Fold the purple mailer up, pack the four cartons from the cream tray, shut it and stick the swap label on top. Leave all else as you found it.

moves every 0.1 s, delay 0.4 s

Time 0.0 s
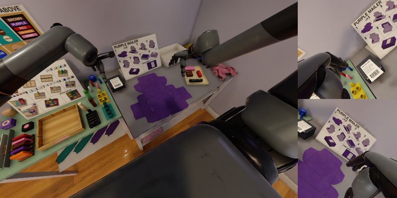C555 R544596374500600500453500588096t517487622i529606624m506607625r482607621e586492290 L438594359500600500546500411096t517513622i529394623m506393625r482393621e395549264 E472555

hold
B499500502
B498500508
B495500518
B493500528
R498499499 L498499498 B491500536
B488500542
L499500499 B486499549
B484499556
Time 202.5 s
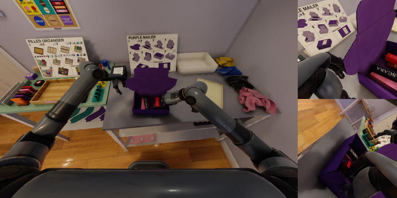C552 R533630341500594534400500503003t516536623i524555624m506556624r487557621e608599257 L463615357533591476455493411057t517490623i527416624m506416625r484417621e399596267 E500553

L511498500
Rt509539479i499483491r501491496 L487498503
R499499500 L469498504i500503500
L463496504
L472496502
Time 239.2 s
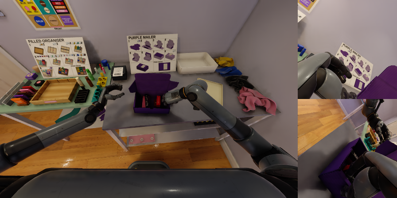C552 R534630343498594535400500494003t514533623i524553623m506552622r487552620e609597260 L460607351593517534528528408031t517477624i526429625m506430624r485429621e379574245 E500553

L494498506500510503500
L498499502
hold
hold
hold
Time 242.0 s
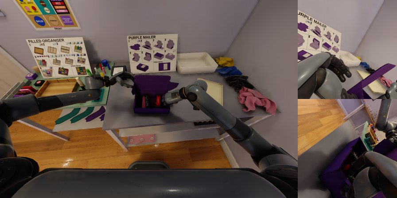C552 R534630343498594535400500494003t514533623i524553623m506552622r487552620e609597260 L481602362589535472465516408038t516481624i526426625m506427624r485426621e389561282 E500553

hold
hold
Lt501497500
Lt500499500i500505500m500505500r500504500
hold
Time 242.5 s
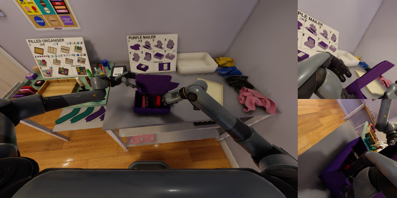C552 R534630343498594535400500494003t514533623i524553623m506552622r487551619e609597259 L486602362589535472465516408039t517482624i526426625m506427624r485426621e390562283 E500553

Rt504538483m500489494r500496498 Li500505500r500504500
Lt501500500i500505500m500505500r500504500
Lt501500500i500505500r500504500
Lt500499500i500505500m500505500r500504500
Lt500499500i500505500m500505500r500504500
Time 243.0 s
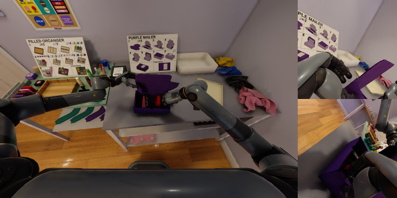C552 R534630343498594535400500494003t514533623i524553623m506552622r487551619e609597259 L487602362589535472465516408034t516481624i526431625m506431624r485430621e390562283 E500553

Li500505500m500505500r500504500
Li499505500m500505500r500504500
Li499505500m500505500r500504500
Li499506500m500505500r500504500
Li499506500m500505500r500504500
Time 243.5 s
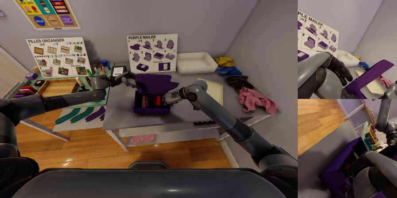C552 R534630343498594535400500494003t514532624i524553623m506552622r487551619e609597259 L487602362590535472465516408027t516482624i525439625m506439624r486436621e390562283 E500553

Li499506500m500505500r500504500
Lt501492500i500503499m500501500r501507500
Lt501489499i500503498m500500499r501508500
Lt501486498i500504498m500502499r501508500
Li500506498m500504499
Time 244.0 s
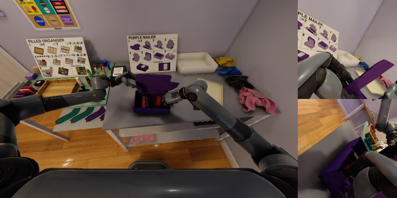C552 R534630343498594535400500494003t514532624i524553623m506552622r487551619e609597259 L487602362590535472465516408020t516483624i524446625m506446625r486442621e390562283 E500553

Lm500504499r500502499
Lt501489498i499506498m500504499r500503499
Lt501488498i500506498
L500500500t501487498
Lt501487497i499506498m500503499r500502499
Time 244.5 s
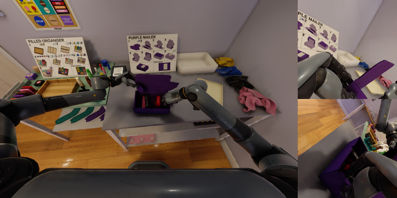C552 R534630343498594535400500494003t514533624i524553623m506552622r487551619e609597259 L487603361590535472465517408011t516477623i524449624m506448624r487450621e390562283 E500553

Lt500487497i499507498m500504499r500502499
Lt500488497i499508497m500504499r500502499
Lt500486497i499508497m500504499
Lt501484496i499508497m500504499
L501500501t501483495i499509496m500504498
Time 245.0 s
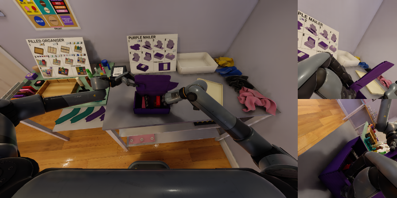C552 R534630343498594535400500494003t514533624i524553623m506552622r487551619e609597260 L487602361590535472465517408003t517471623i524452624m506451623r487452620e390562283 E500553

Lt501482495m500505498r500502499
Lt501481494
Lt501480494i499510496
Lt501479493m500505497
Lt501478493i499511495m500506497
L501501500t502476492
hold
Lt502474491i499511495r500502499
Lt502473490m500507496
R500500501500500500500 Li499512494
Lt503472489
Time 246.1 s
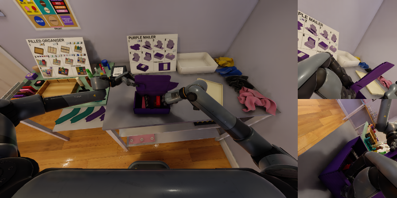C552 R534630343498594535400500494003t514533624i524553623m506552622r487551619e609597260 L487602361590534472465517408001t516471624i523454623m506453624r487453620e390562283 E500553

R500501501 Lt503471489i499513494
R500501500 Lt503470488i499514493m500508495
R500500500500500500500
Lt503469487i499516492m500509495r500503499
hold
Lt503467486m500510494
Li499517491r500504498
Rt502520494i499488495m500494497r500498499 L501501501498501500500t504466485i499518491m500511494
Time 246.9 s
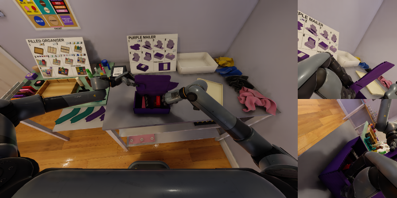C552 R534630343498594535400500494003t514533624i524553623m506552623r487551619e609597259 L487602361590534473465517408001t516470623i523454624m506452624r487453620e390562282 E500553

Rt500499500i500499500m500499500r500499500 L501501503496501500500t504465484
Ri500501500m500501500r500501500 L501501504496501500500t504464483i498518490
Rt499499500i500502500m500502500r500502500 L501502504495501500500t505463483i498518490m500511493
R502492499499501500500t499499500i500502500m500503500r500503500 L501501504495500501500t505462482i498519490m500512493
R504476496499505500500i500503500m500503500r500503500 L501502504495500501500
R507469493497510500500t501495499i501510500m500510500r499510500 L500502503496501501500t505461481i498520489r500505498
R511473490493513501500t502490499i502517500m500516501r499516501
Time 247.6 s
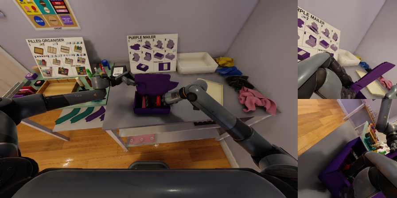C552 R534630343498594535400500494008t515530624i524555623m506554623r487552620e609597259 L487603363590532471465512407001t516470623i523454623m506452624r487453620e391562284 E500553

R514481491490514503500i501515501m500515502r499513501
R516486493489514504500m500510501r499511501
R518489496490513507500t501498500
R520491500492512511500
R521493503493511514500
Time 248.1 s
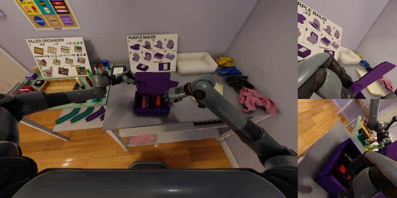C552 R539617339502597526401498513032t516522623i526571624m506569624r486568620e612594257 L487602364590531469465507407001t516470623i523454623m506452624r487453620e392560286 E500553

R521494505495510515500r500501500e496509482
R521495506496509515500
R520495506496509516500
R518495507495509516500 L500503500
R516495508495510515500
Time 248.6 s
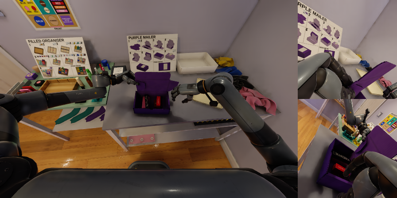C552 R549612338484598512409481536038t517520623i526573624m506574624r485573621e613596249 L487602364590531469465507407001t516470623i523454623m506452624r487453620e392560286 E500553

R513496508494510514500
R511497509493509514500
R508498510492509515500
R506498510492509514500 Li498519490m500513492r500506497
R504499510492508514500
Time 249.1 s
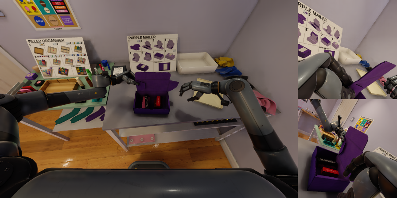C552 R557609342458590509426460554038t517520623i526573624m506574624r485574621e610600243 L487603364590531469465508407001t516470623i523454623m506452624r487453620e392560286 E500553

R504499511491508514500
R502499511491509514500
R501499511491509513500
R501499511490509513500
R501499511491509514500
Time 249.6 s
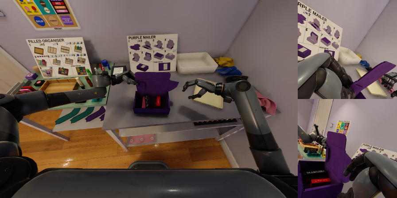C552 R560607347436577504448453571038t517520623i526573624m506574624r485574621e606604243 L487603364590531469465508407001t516470623i523454623m506452624r487453620e392560286 E500553

R501500511491508514500
R501500511491508513500
R501499511491509513500
R501500510490509514500
R501500510490508514500
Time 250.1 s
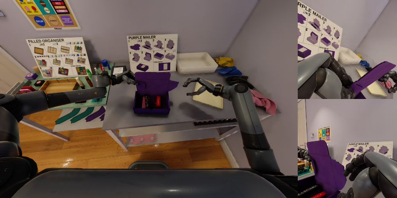C552 R560606353419558504473456586038t517520623i526573624m506574624r485574621e602607244 L487603364590531469465508407001t516470623i523454623m506452624r487453620e392560286 E500553

R500500510491508513500
R500499510491509513500
R500500509491509514500
R500500507493507511500
hold
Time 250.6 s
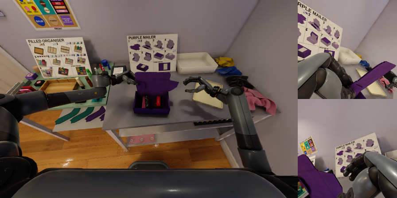C552 R560605359407536510498469595038t517520623i526573624m506574624r485574621e598610243 L487603364590531469465508407001t516470623i523454623m506452624r487453620e392560286 E500553

R500500501 Lt506460481i498518491
hold
hold
hold
hold
